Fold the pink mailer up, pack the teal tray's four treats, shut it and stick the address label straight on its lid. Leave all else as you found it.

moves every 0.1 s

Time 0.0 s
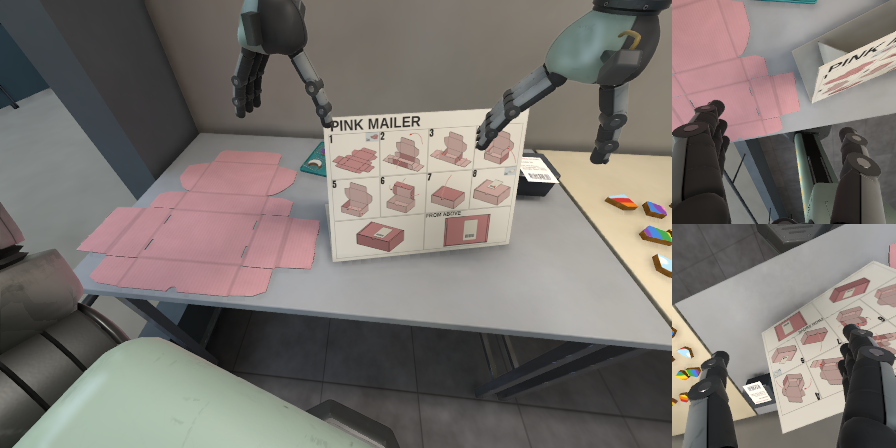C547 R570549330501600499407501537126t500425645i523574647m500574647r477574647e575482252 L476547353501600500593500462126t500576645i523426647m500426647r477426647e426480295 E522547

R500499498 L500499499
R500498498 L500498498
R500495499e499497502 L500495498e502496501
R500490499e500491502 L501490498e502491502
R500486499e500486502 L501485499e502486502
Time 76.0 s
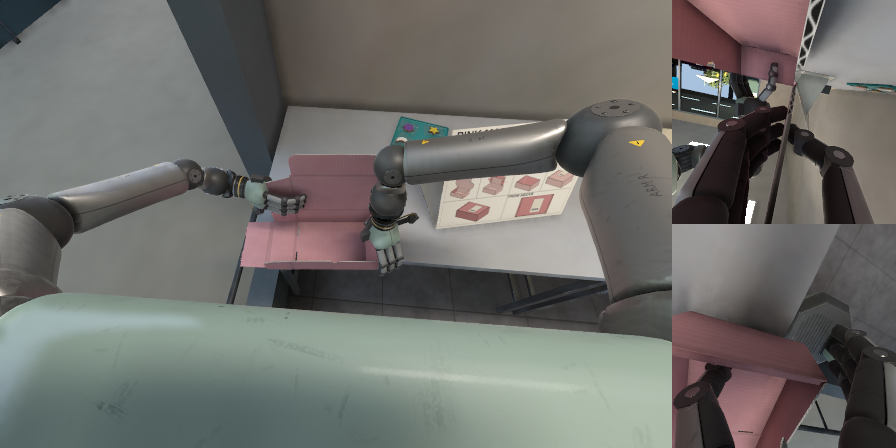C562 R526669314505599490544489411110t500434644i523562647m500562647r477561646e586562311 L471649345598518489509513599000t500509643i523496644m500494647r477492647e380586289 E504562

R505501500501493498500
Rt500501500
Rt500502501
Rt500503501
Rt500505501m500499500r500498500
R501501501501498499500t500508501i500497499m500495500r500494500
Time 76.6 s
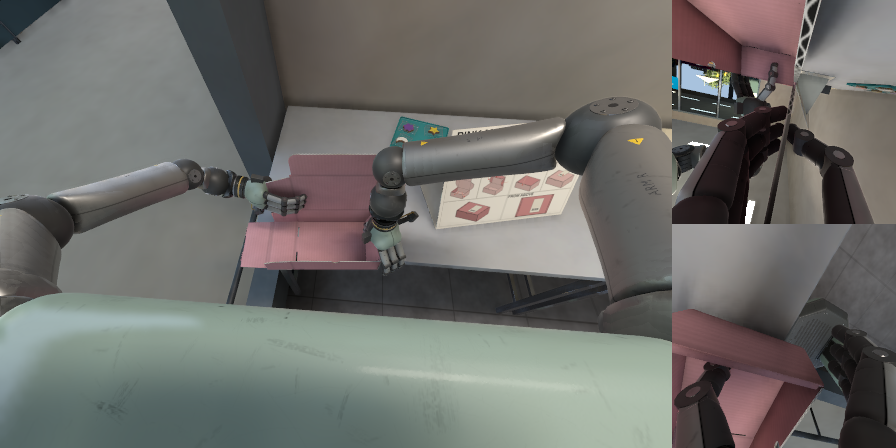C562 R527669314507599492548489413110t500434644i523562647m500561647r477561646e585562311 L471649345598518489509513599000t500508643i523496644m500494647r477492647e380586289 E504562

R501502502502496498500
R501502503502495497500i500496500m500495500r500494500
R501501503502495496500i500495500m500495500r500494500
R501501503503495496500i500495500m500495500r500494500
R501501503503495497500t500505500i500495500m500495500r500494500
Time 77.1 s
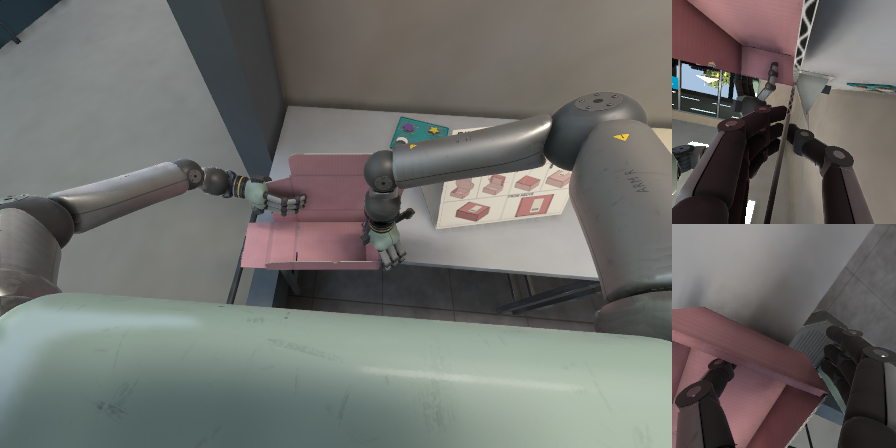C562 R527670315513599498556491417097t500439645i523555647m500554647r477551646e581561312 L471649345598518489509513599000t500508643i523496644m500494647r477492647e380586289 E504562

R500501503503495497500t500505500i500495500m500495500r500494500
R500501504503496497500t500505500i500495500m500495500r500494500
R500501504502495497500t500499500i500495500m500495500r500494500e488495504
R500501504502495497500i500495500m500495500r500494500e486491505
R500501504502495497500i500495500m500495500r500495500e487493504
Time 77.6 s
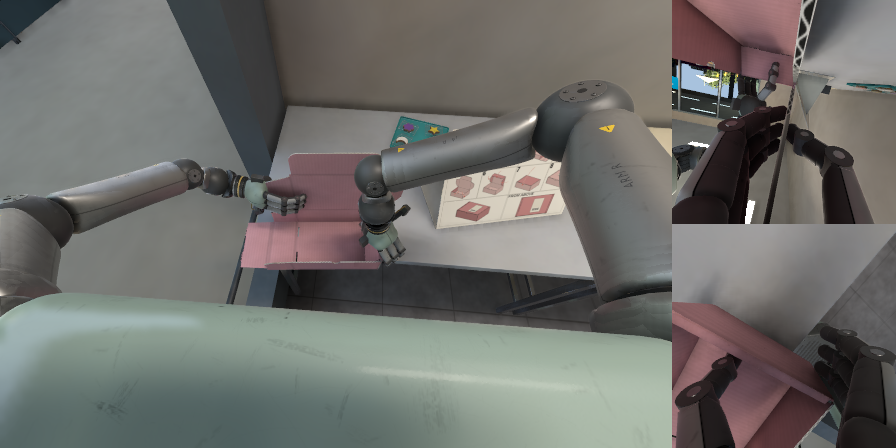C562 R527670318518598504563492423088t500441645i523548647m500547647r477543646e576558314 L471649345598518489509513599000t500508643i523496644m500494647r477492647e379586289 E504562

R499501503502495497500i500495500m500495500r500495500e487492504
R499500503503495497500i500495500m500495500r500495500
R500500503503495497500i500495500m500495500r500495500
R500501504502495497500i500495500m500495500r500495500
R500501504502495497500i500495500m500495500r500495500
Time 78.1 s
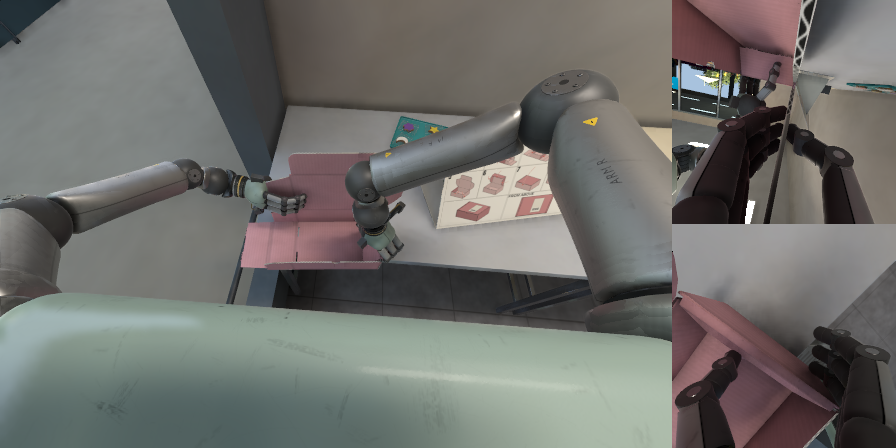C562 R527670320522597511570492429082t500440645i523541646m500540647r477536646e570556316 L471648345598518489509513599000t500508643i523496644m500494647r477492647e379586289 E504562

R499501503502494497500i500495500m500495500r500495500
R499500503503494497500i500495500m500495500r500495500
R500500503504490497500i500495500m500495500r500495500
R500500503504486496500i500495500m500495500r500495500
R501501503505485496500i500495500m500495500r500495500
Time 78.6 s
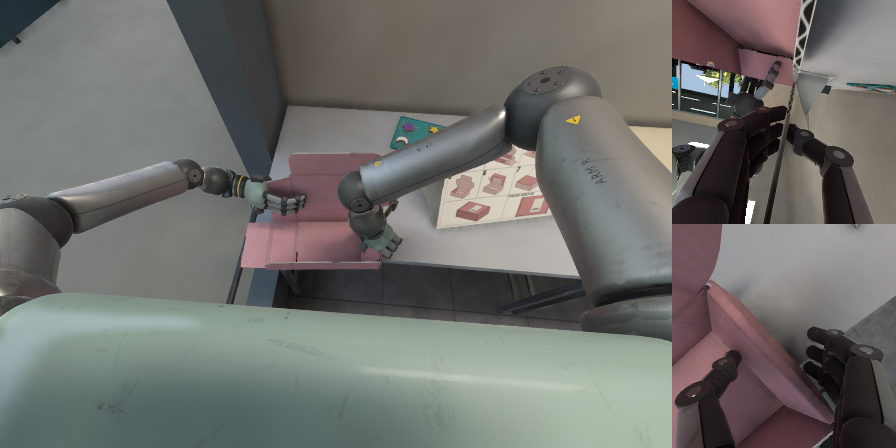C562 R527670321525595521580492441076t500440645i523535647m500534647r477530646e565556316 L471648345598518489509513599000t500508643i523496644m500494647r477492647e379586289 E504562

R501501503505485496500i500495500m500495500r500495500
R501501502505484496500i500495500m500495500r500495500
R501500503505484496500i500495500m500495500r500496500
R501500503505484496500i500495500m500495500r500496500
R500500503505483496500i500495500m500495500r500496500e496503499
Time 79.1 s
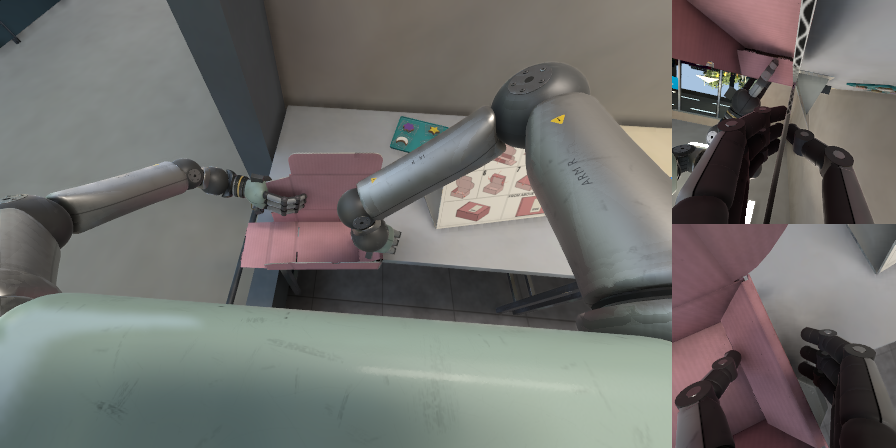C562 R527670324522590539595490469069t500440645i523527647m500526647r477523646e561555317 L471649345598518489509513599000t500508643i523496644m500494647r477492647e379586289 E504562

R500500504505483496500i500495500m500495500r500496500
R500501504505484497500i500495500m500495500r500496500
R499501504506484497500i500495500m500495500r500496500
R499500503505485498500i500495500m500495500r500496500e507505498
R499501502503491498500i500495500m500495500r500496500
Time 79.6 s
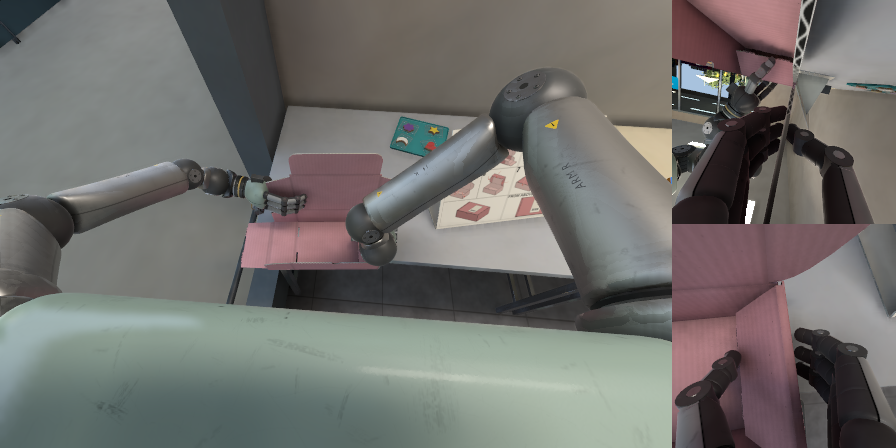C562 R526670326514584552599486496062t500440645i523520647m500519647r477517646e561556317 L472649345598518489509513599000t500508643i523496644m500494647r477492647e380586289 E504562

R499503501501497500500i500495500m500495500r500496500
R498503501i500495500m500495500r500496500
R499503501500500500500i500495500m500495500r500496500
R499503501i500495500m500495500r500496500
R498503501i500499500m500499500r500496500
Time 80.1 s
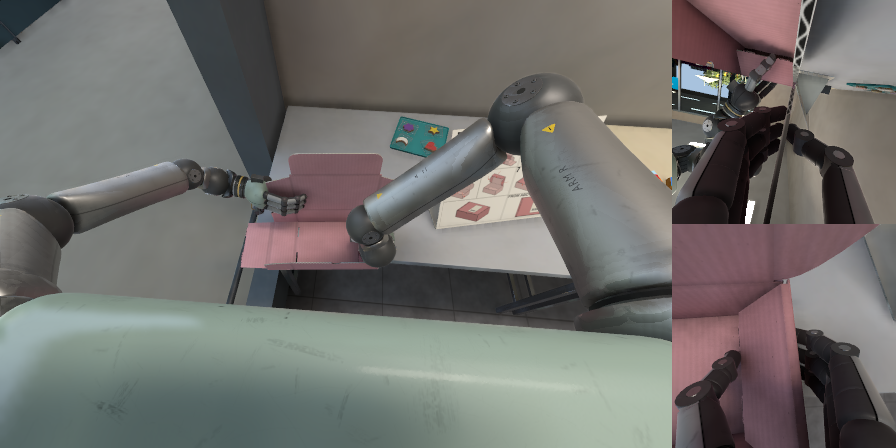C562 R525672327513584553599486498056t500440645i523515647m500514647r477513647e561558317 L471649345598518489509513599000t500508643i523496644m500494647r477492647e379586289 E504562

R498503501t500508501r500501500e502507498
R498503501t500521500i500494497m500494497r500496498e506509498
R498503501t500531498i500488495m500488495r500490495
Rt500535496i500483493m500483493r500484493
Rt500525497r500485494
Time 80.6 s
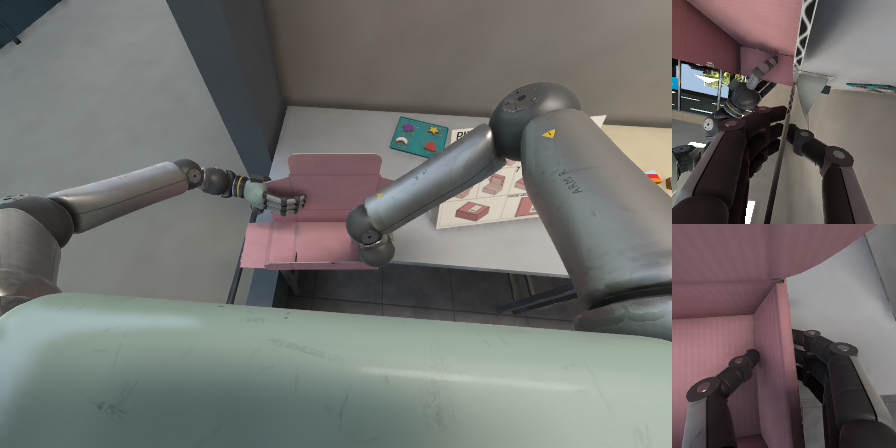C562 R525673327514584553599486497024t500467644i523509645m500508645r477507644e562560316 L471649345598518489508513599000t500508643i523496644m500494647r477492647e379586289 E504562

R497500500500500502500t500522495i500480494m500480493r500481494
R498500500500500508500t500518495i500480495m500480494r500481495e526501496
R499501500500500514500i500481494e551503491
R500501500500499517500r500483493e561501485
R499501500500499518500i500487494e558497482
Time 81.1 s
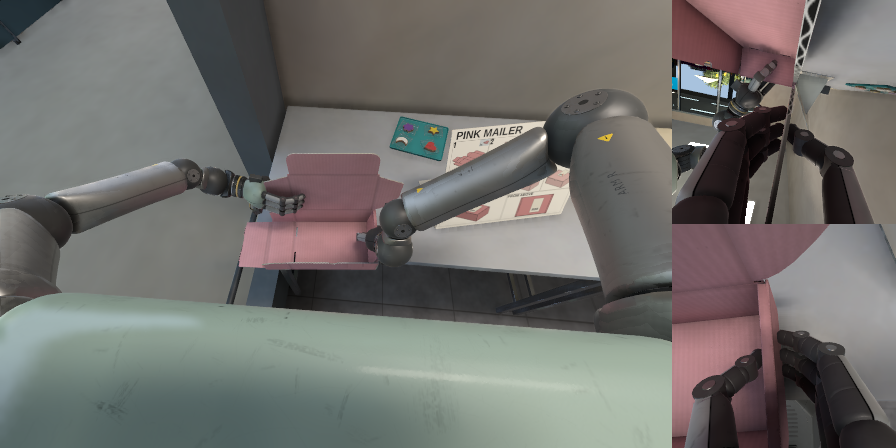C562 R527673327498585553600504498011t500471643i523499644m500500644r477501645e580560313 L470649345598519489508513599000t500508643i523496644m500494647r477492647e379586289 E504562

R497501500501500519500i500490495r500485493e552497480
R496500500501500519500i500493497r500486493e547500478
R497499500501499519500i500495498e542504476
R497498502501500520500t500517494i500492498m500488495r500482492e540510473
R498497502501500520500i500494499e537515470
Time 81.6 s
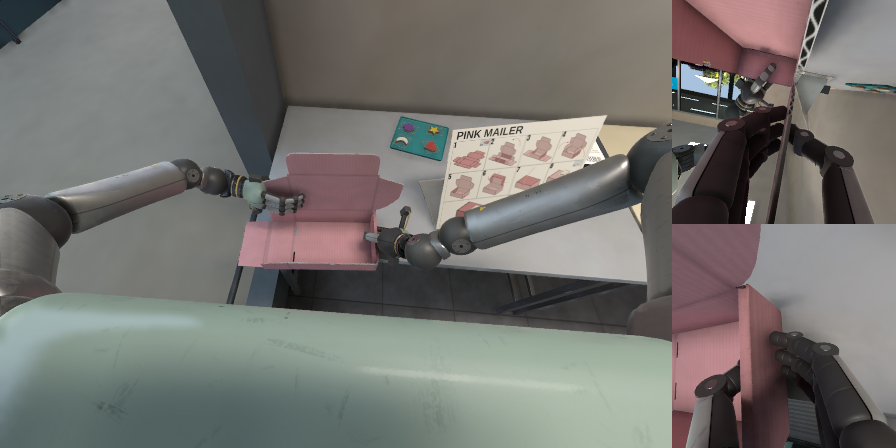C562 R528674326473581552594534497005t500473643i523493642m500496644r477501645e605561301 L470649345598518489508513599000t500508643i523496644m500494647r477492647e379586289 E504562

R498496503502500519500e532517470
R497496503502501513500i500498500r500479490e518513481
Ri500500501r500483493
hold
hold
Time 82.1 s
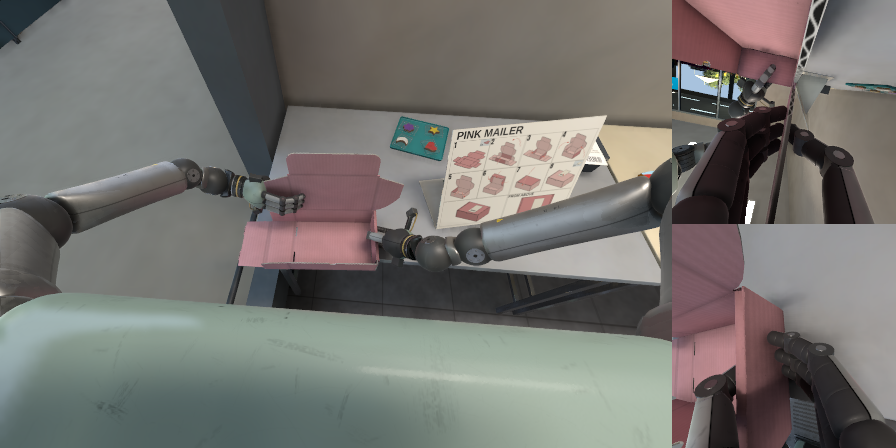C562 R529674326465578552591542498007t500472644i523492643m500496645r477502646e613565294 L470649345598518489508513599000t500508643i523496644m500494647r477492647e379586289 E504562

R496496503504501499500t500516494i500503501m500494497r500485493e501508497
R496496502507502493500t500512495i500505502m500495498r500486494
R495496501507502490500t500508497i500506502r500488495
R495497500507502488500t500505498i500499499m500497499r500490496
R496498500507502487500t500504499i500498499m500498499r500492497
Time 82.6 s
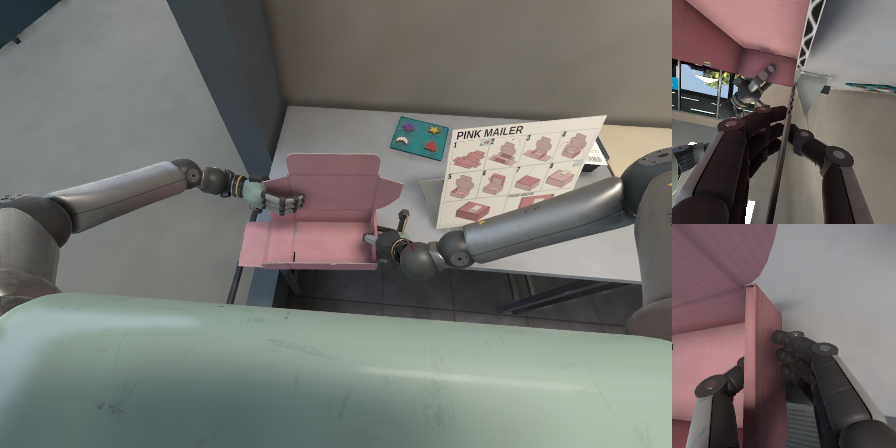C562 R528673326482577561597523500007t500473644i523495645m500497645r477500646e608569297 L470649345598518489508513599000t500508643i523496644m500494647r477492647e379586289 E504562

R496498500507501486500t500503499i500498499m500498499r500492497
R497499500506501485500t500502499i500502501m500496498r500490496
R497500500506502485500
R497501500506501487500i500499500m500497499r500492497
R498503500505500489500t500501500i500498499r500495498
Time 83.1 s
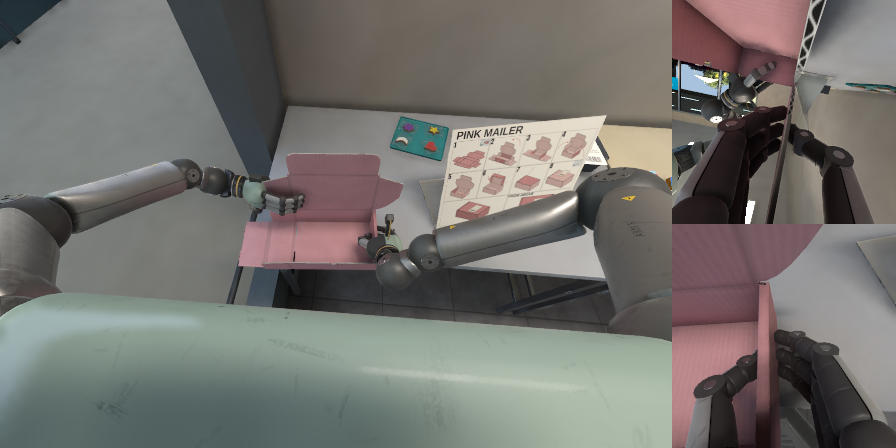C562 R528672326501573569600498500006t500473643i523498646m500497645r477496644e601580298 L470649345598518489508513599000t500508643i523496644m500494647r477492647e379586289 E504562

R498506501504500491500i500497498
R498508501503500493500m500498499r500497498
R498505500501500496500i500496498r500498499
R499505500501501498500i500497499r500500501
Rt500503500
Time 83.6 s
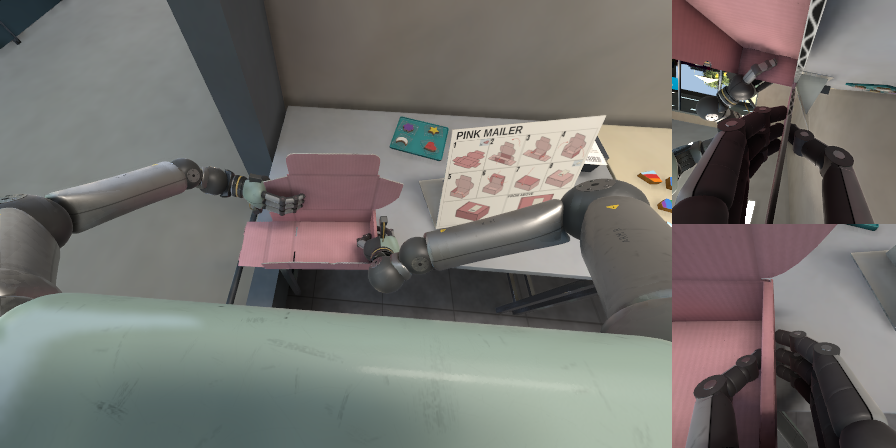C562 R528673327508570571599489500007t500473644i523499646m500497645r477496645e599585297 L470649345598518489508513599000t500508643i523496644m500494647r477492647e379586289 E504562

hold
Rt500506499i500495498m500497499r500497499 Lt500482491i500507498m500512495r500513495
Rt500514495i500491495m500493496r500493495 L501513496t500494497i500502499m500504498r500505498
R498505500t500520492i500487493m500489494r500490493 L501511496t500501500i500499500m500499500r500499500
Rt500520493 L502508496
R499505499r500492495 L501501498i500499500m500499500
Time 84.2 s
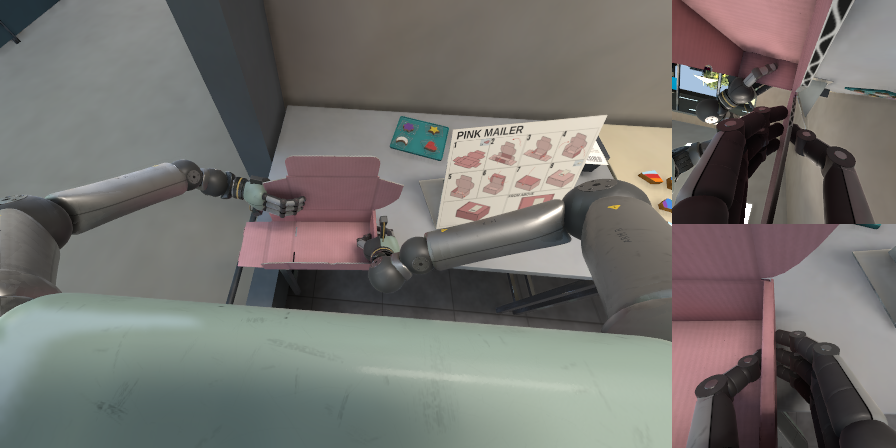C562 R527673326507571570599489501004t500475643i523498646m500496645r477495644e599585296 L470650344597520489508515599000t500510644i523495644m500493647r477490648e379586288 E504562

L500497499t500501500i500498500r500500499
Rt500520492 L501496499t500502500i500497500m500497500r500498499
L501495500t500507500i500492501m500492500r500492499
L500495500t500513501i500488502m500488500r500488500
L495496500t500516501i500485502m500486500r500488500
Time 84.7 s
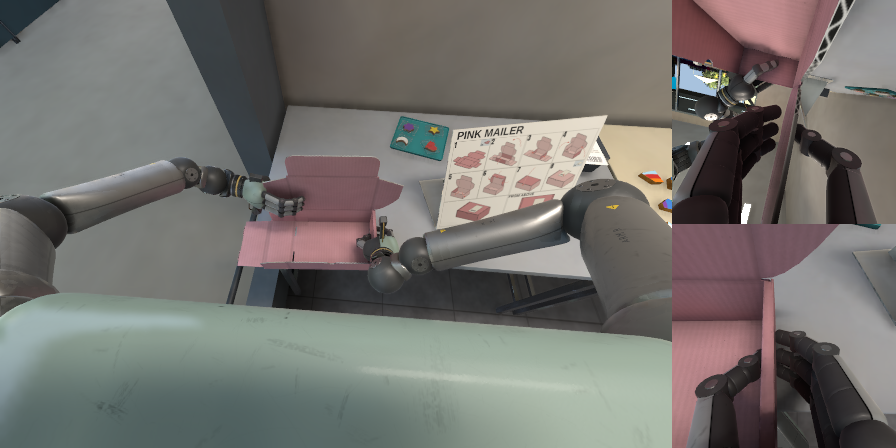C562 R527673326507571571599489500004t500475643i523498645m500496645r477495644e599585296 L470648344597520489508516598017t500519644i523486646m500484647r477481647e378585288 E504562

L490497501t500515501i500485501m500486500r500489500
L484497502t500513501i500485501m500487500r500489500
L478496502t500510500i500488500m500489500r500490500
L465493503t500506500
L456492504500500501500i500496500
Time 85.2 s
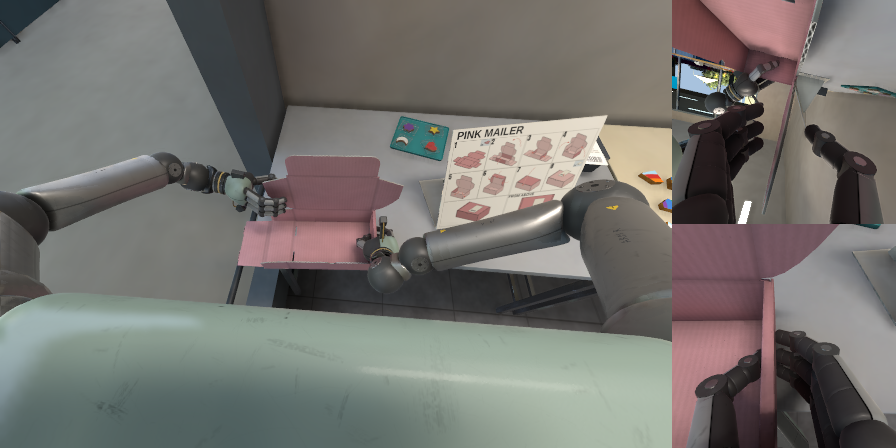C562 R527673326508571570599489500004t500475643i523498645m500496645r477495644e599585296 L459646345597520489508516598047t500534645i523469646m500468647r477468647e375581287 E504562

L455496504501499505500
L463504501503499510500
L476510498504499514500
L487515497505499517500
L494517495506499517500
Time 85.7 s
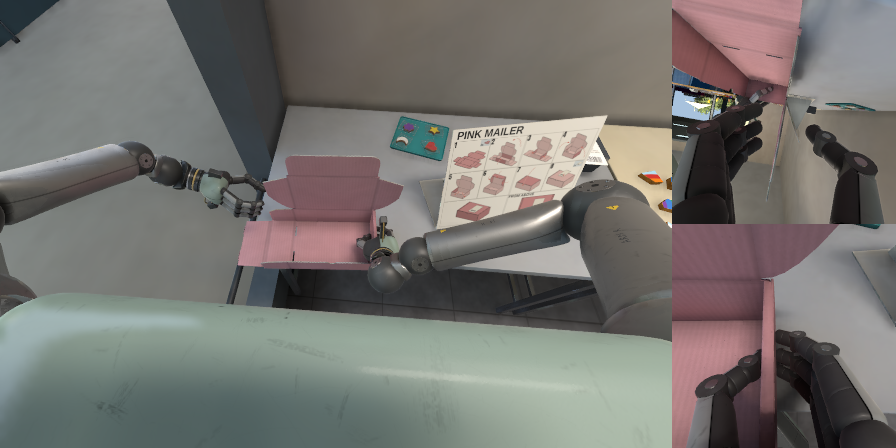C562 R527673326508571570599489500004t500475643i523498646m500496645r477495644e599585296 L442651346590543494502510599050t500535645i523467647m500467647r477467647e370572284 E504562

L496517495506498517500
L496517496505498517500
L496517496505498518500
L497518495506498518500e496491498
L498518495506498517500
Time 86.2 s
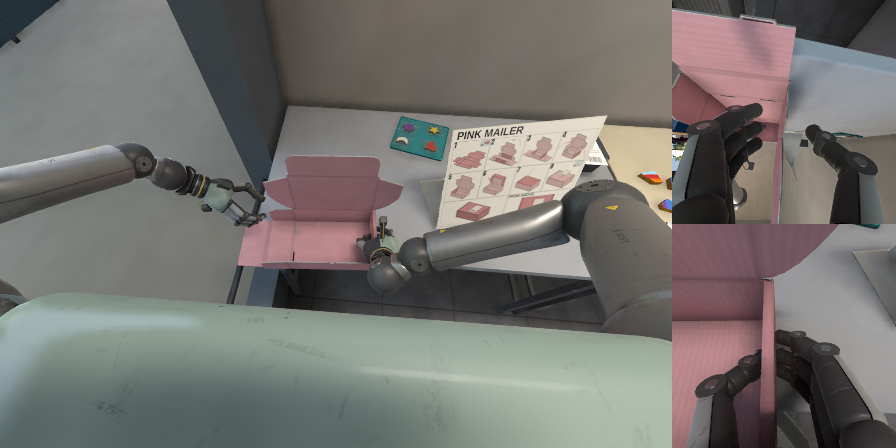C562 R527674326508571570599489500004t500475643i523498646m500496645r477495644e599585296 L439661344572569503497500600050t500535645i523467647m500467647r477467647e366568281 E504562

L501518496506498517500
L507517496505499517500
L523512497503499511500
L534507497502499505500
L527503488
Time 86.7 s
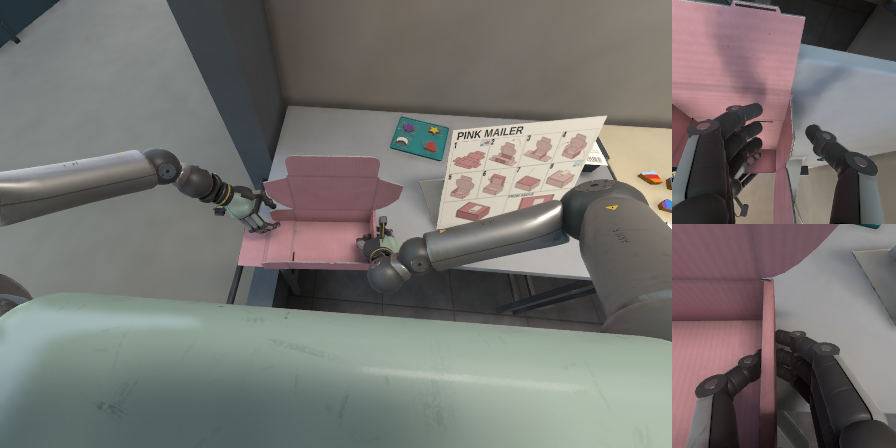C562 R527674326508571570599489500004t500475643i523498646m500496645r477495644e599585296 L447668343557581509495493600050t500535645i523467647m500467647r477467647e368569284 E504562

L514500478501499501500
L506500471502499504500
L506500470503498507500
L512500473504498511500
L517500475504498515500
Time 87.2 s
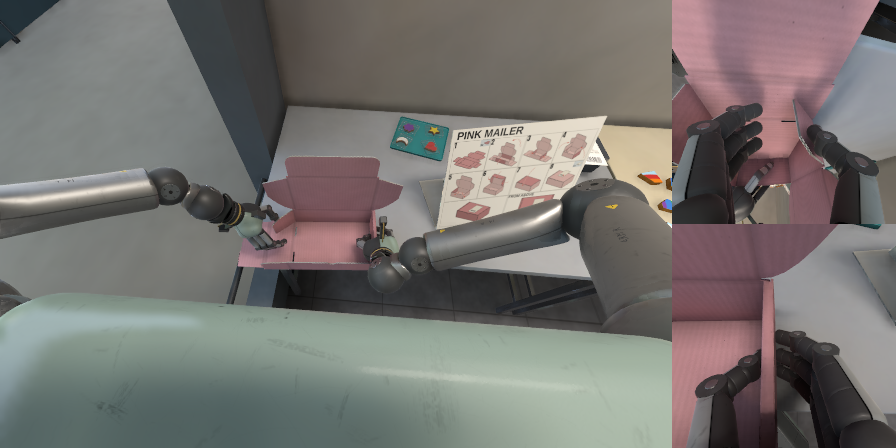C562 R527674326507571571599489500004t500475643i523498645m500496645r477495644e599585296 L454669328546588515493487599051t500536645i523467647m500467647r477467647e366569280 E504562

L522500480504499517500t500498500
L525501486504499518500
L526501492505499518500t500497499e538511543
L527501498507498517500
L527501503509498514500
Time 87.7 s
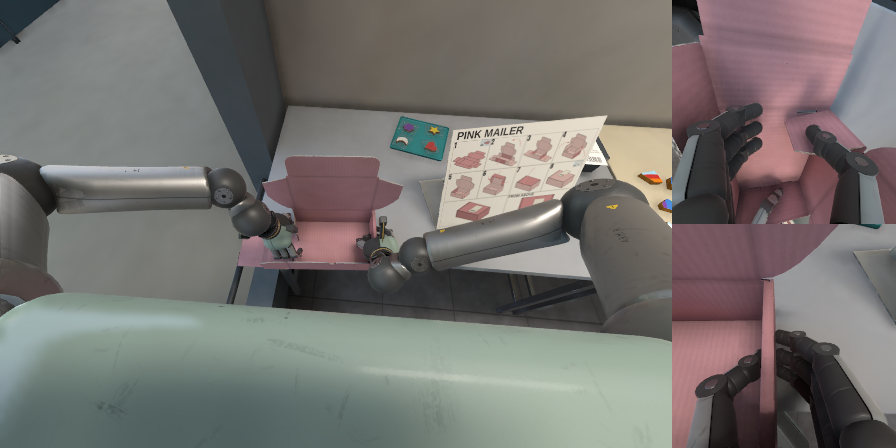C562 R527674326507571570599489500004t500475643i523498645m500496645r477495644e599585296 L466670324516595525496475597049t500534645i523467647m500467647r477467647e381574297 E504562

L526502508510499511500
R501505498 L523502512509499507500
L518502515508499503500
L513502516507499501500
L509502514505500500500t500501501
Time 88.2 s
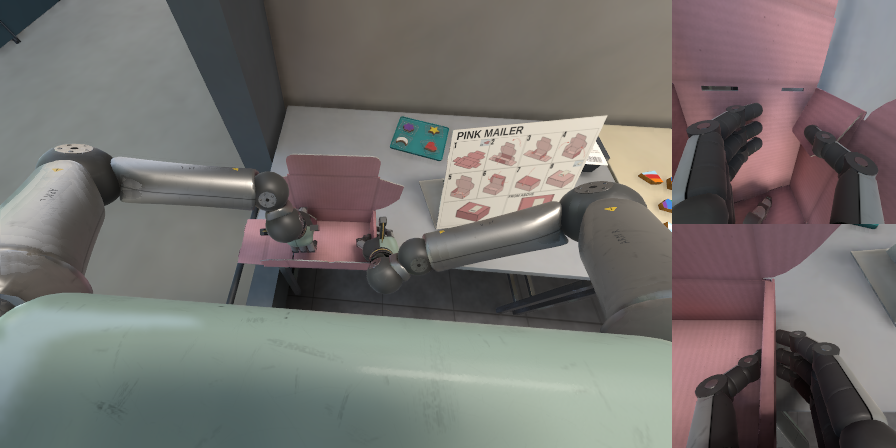C562 R527674326508570571599489499004t500475643i523498646m500496645r477495644e598586296 L475671330508592539497462592048t500533644i523467647m500467647r477467647e398580307 E504562

L506501508
L500500500500500500500t500502501
L489497485494500500500
L478495472489501499500
L474496476490502493500
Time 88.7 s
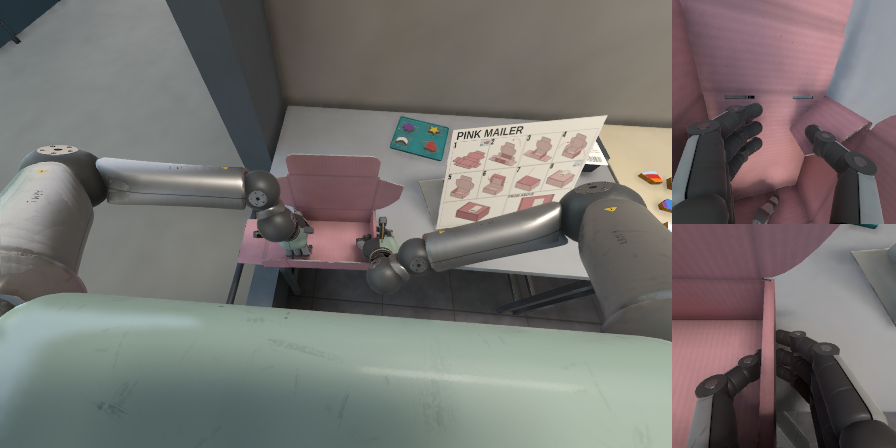C562 R527674326508570571599489499004t500475643i523498646m500496645r477495644e598586295 L470670325510595531497469595049t500534645i523467647m500467647r477467647e394579306 E504562

L472497486492501487500
R500505499 L468496494494501484500
L464494497496501484500
L457492498497501487500
L452489499498501490500
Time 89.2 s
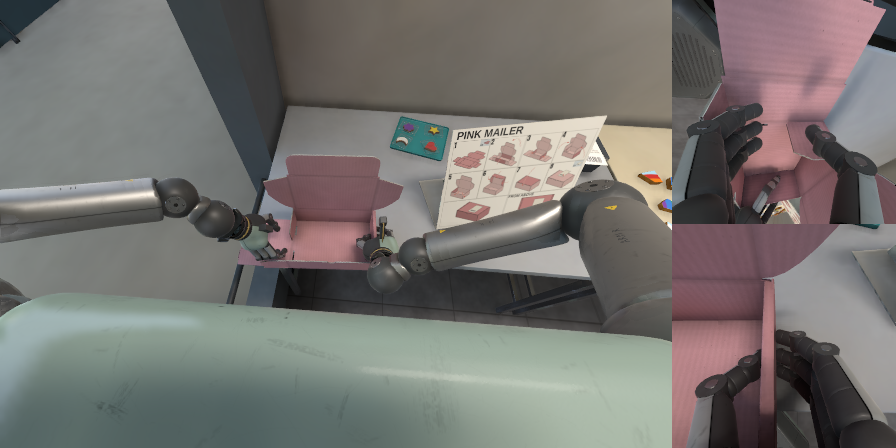C562 R527674326508570571599489500004t500475643i523498646m500496645r477495644e599585296 L451667322534591522492479597050t500534645i523467647m500467647r477467647e366570281 E504562

L450489499499501492500
L452490498499501493500
L470493499
L490497500
hold
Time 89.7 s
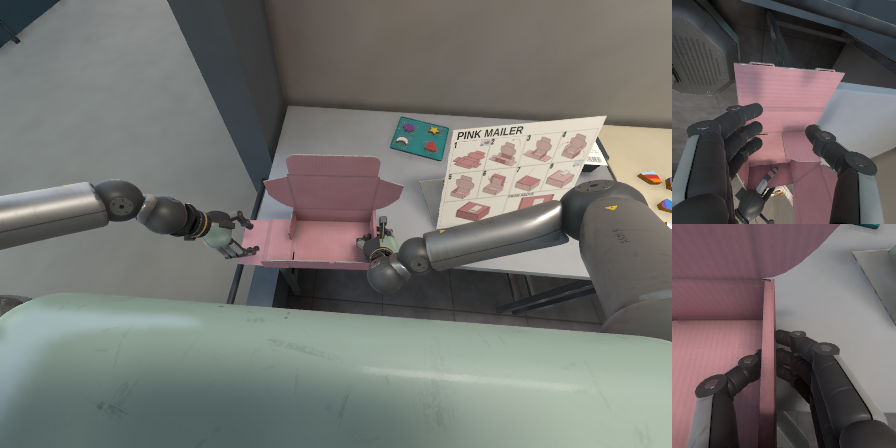C562 R527674326508570571599489500004t500475643i523498646m500496645r477495644e599585296 L435663322541589521492481598050t500534645i523467647m500467647r477467647e357560264 E504562

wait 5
L501500500
hold
hold
hold
L502504477500500501500
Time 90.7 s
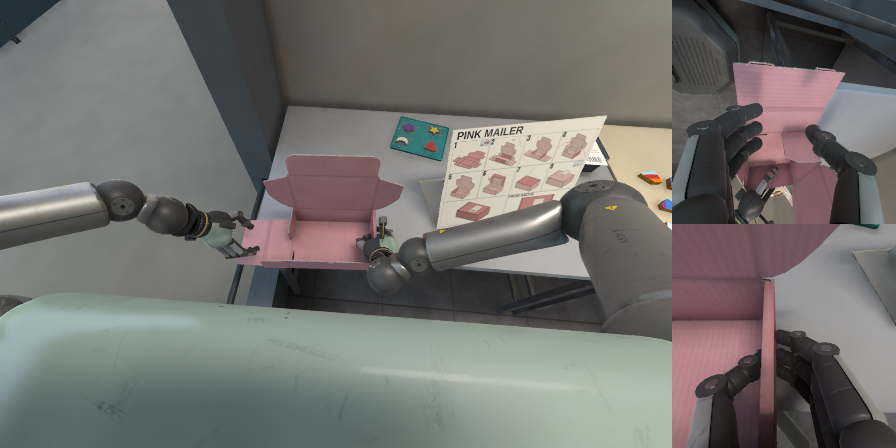C562 R527674326508570571599489500004t500475643i523498646m500496645r477495644e599585296 L435664322541589521492481598050t500534645i523467647m500467647r477467647e357561264 E504562

L503507454501500503500
L503508444503500504500
L504507446503500504500
L509508448501500504500
L516507455500500503500
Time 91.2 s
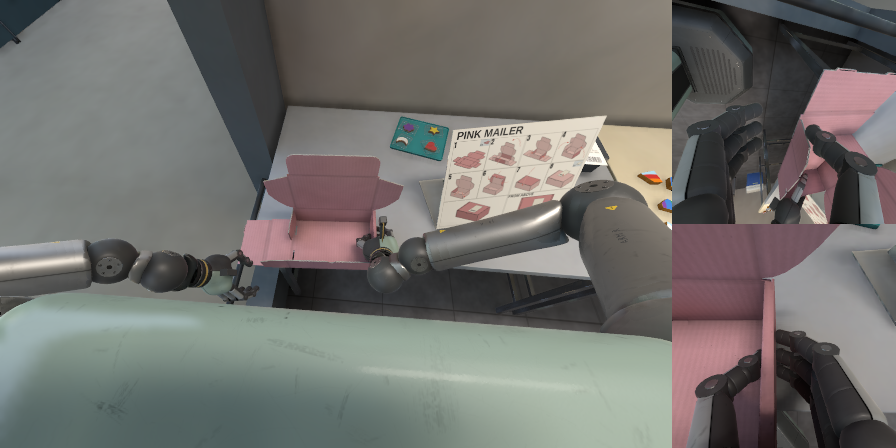C562 R527674326508570571599489500004t500475643i523498646m500496645r477495644e599585296 L438668293534591524493477597050t500534645i523467647m500467647r477467647e354559254 E504562

L529504474498501502500e506516517
L537502494496502501500e513524535
L526501514e514518534
L511500525e509508523
L505499529499500501500e509504522
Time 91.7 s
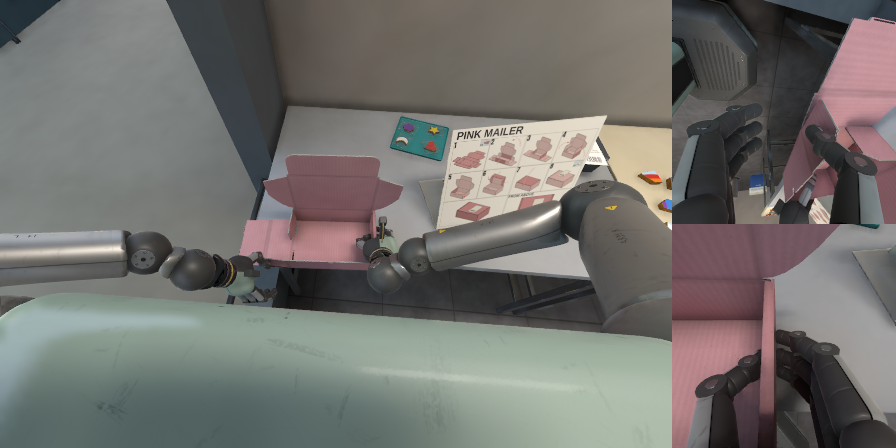C562 R527674326508570571599489500004t500475643i523498646m500496645r477495644e598585296 L449670296533592520495481598050t500534645i523467647m500467647r477467647e358567266 E504562

L508499528499500503500
L513499527499501505500
L519499523499501506500
L526498517499500507500
L530497510499500508500
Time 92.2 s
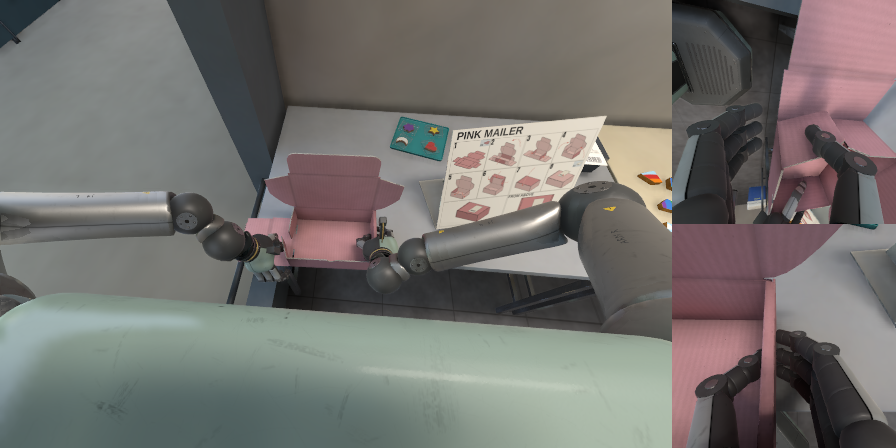C562 R527674326509570571599489499004t500475643i523498646m500496645r477494644e599586296 L459669308524595517497483598049t500534645i523467647m500467647r477467647e369572284 E504562

L532497501500501507500
L531497493500500506500e543511540
L527498485500500504500
L522499481t500501499
L516501479t500501499
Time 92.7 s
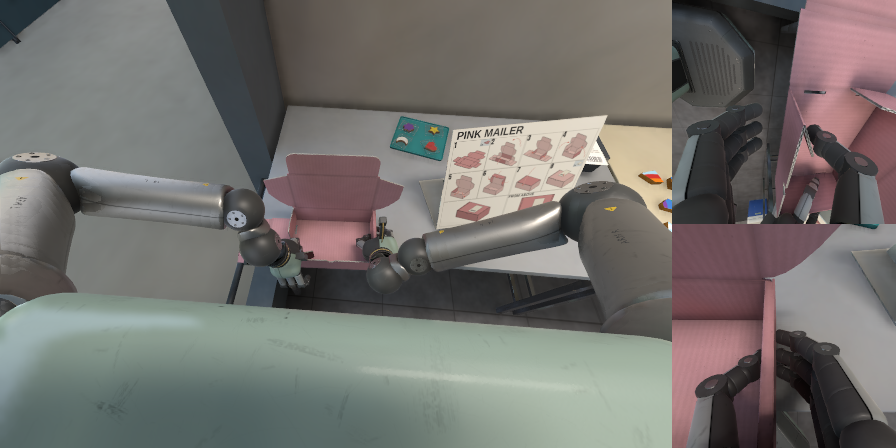C562 R527674326508570571599489499004t500475643i523498646m500496645r477494644e598586296 L472668302518597517499483598051t500535645i523467647m500467647r477467647e388578301 E504562

L510501482
L505501490
L501499498
L493494510499500499500t500497500
L484486520499500496500t500496500
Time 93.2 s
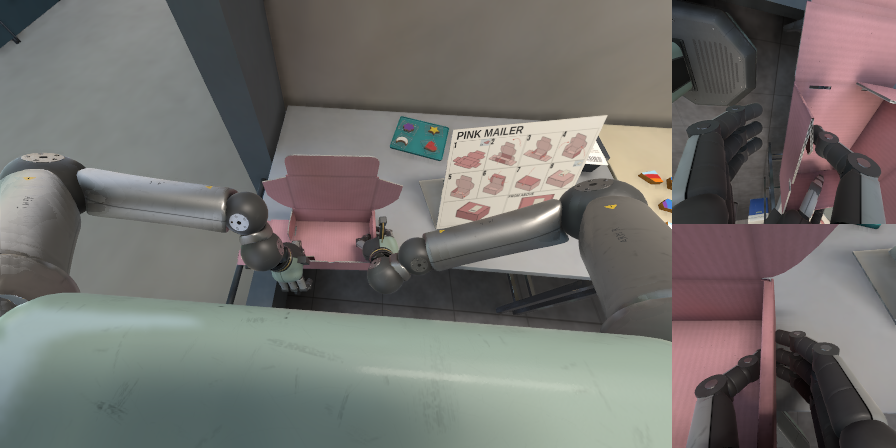C562 R527674326507570571599490500004t500475643i523498646m500496645r477494644e598585296 L472667302519597517499483599052t500537645i523467647m500467647r477467647e389579302 E504562

L477473518500500490500
L474465508500500485500
L468475501500500483500t500499500
L462490498500500483500
L456502498500500484500
